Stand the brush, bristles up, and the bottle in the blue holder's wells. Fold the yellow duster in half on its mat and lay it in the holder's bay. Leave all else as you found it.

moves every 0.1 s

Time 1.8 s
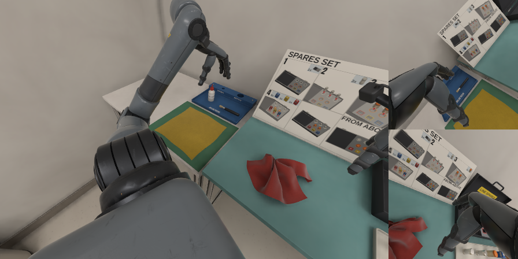C546 R600569295500600499586501550096t517487622i529606624m506607625r482607621e611534201 L525567380500600500413500450096t517513622i529394623m506393625r482393621e453587343 E560547

hold
E490501
E466505
E433510
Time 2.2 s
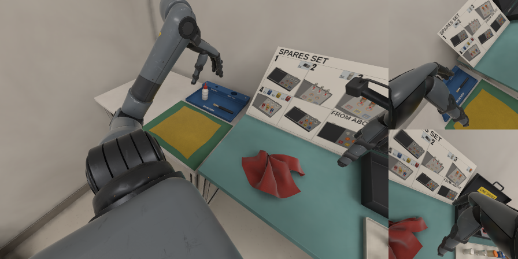C547 R594569303500600499582501557096t517487622i529606624m506607625r482607621e613533209 L513567381500600500418500443096t517513622i529394623m506393625r482393621e444587338 E555547

E401514
E381517
E377517
E391515
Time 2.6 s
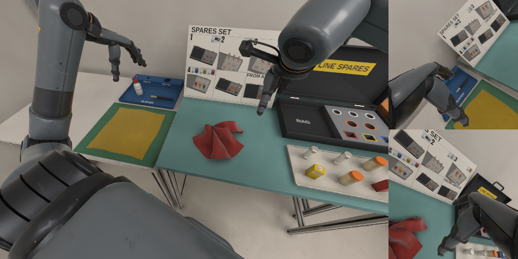C551 R550568338500600499545501589096t517487622i529606624m506607625r482607621e611532265 L441566368500600500455500411096t517513622i529394623m506393625r482393621e402586297 E526551

E420511
hold
hold
hold
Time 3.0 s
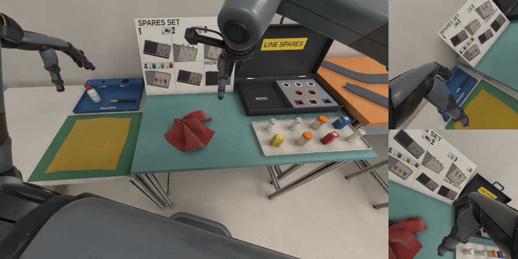C552 R527568346501600499525500597096t517487622i529606624m506607625r482607621e603532287 L415565352500600500475500403096t517513622i529394623m506393625r482393621e391586275 E514553

hold
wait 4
Rm500487500r500495501
Rm500461491r502473499
Ri500499500m500444469r505441478
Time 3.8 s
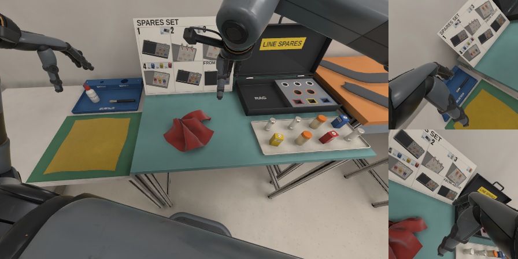C552 R527568346501600499525500597094t517487622i529606624m506589623r483596622e602532287 L414565352500600500475500403096t517513622i529394623m506393625r482393621e390586274 E514553

Rm500455455r504443453
Rm500479462r502468449
Rm500495481
Rm500499494r500499492
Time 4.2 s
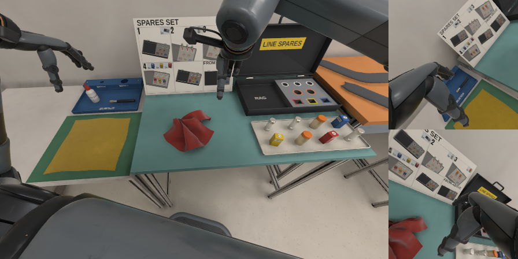C552 R527568346501600499525500597071t517487622i529605624m506544577r487540569e602532287 L414565352500600500475500403096t517513622i529394623m506393625r482393621e390586274 E514553

Rr500500498
hold
Lr500505501
Rr500500499 Lr502527499
Lr505559478
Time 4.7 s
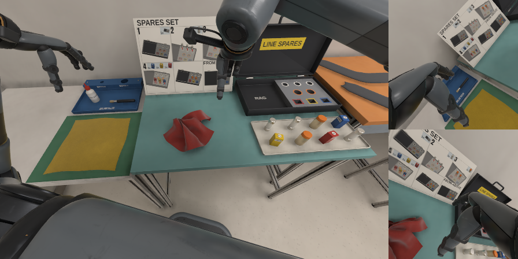C552 R527568346501600499525500597071t517487622i529605624m506544575r487540567e602532287 L414565352500600500475500403096t517513622i529394623m506393625r484413621e390586274 E514553

Lr504557453
Lr502533450
hold
hold
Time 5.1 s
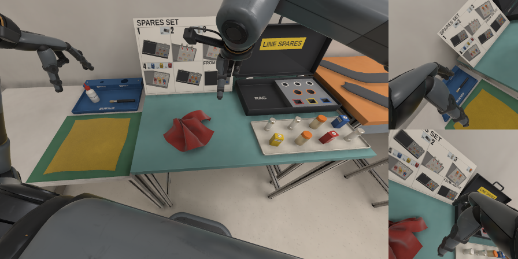C552 R527568346501600499525500597071t517487622i529605624m506544575r487540567e602532287 L414565352500600500475500403096t517513622i529394623m506393625r487460569e390586274 E514553

Lr500500497
B500500501
B500500504
B500500510
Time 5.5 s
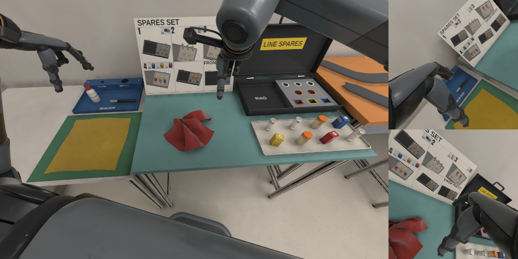C552 R527568346501600499525501597071t517487622i529605624m506544575r487540567e603532287 L414565352500600500475500403096t517513622i529394623m506393625r487460567e390586275 E514553

B500500517
B500500524
R499500500 L499500499 B500500529
B500500535
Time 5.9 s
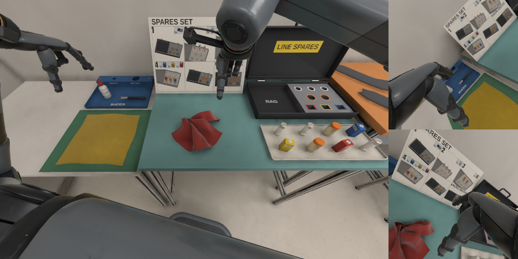C552 R527568346501600499525501597071t517487622i529605624m506544575r487540567e603532286 L414565351500600500475500403096t517513622i529394623m506393625r487460567e391586276 E514553

B500500539
L499500500 B500500545
B500500549
R499500500 B500500554
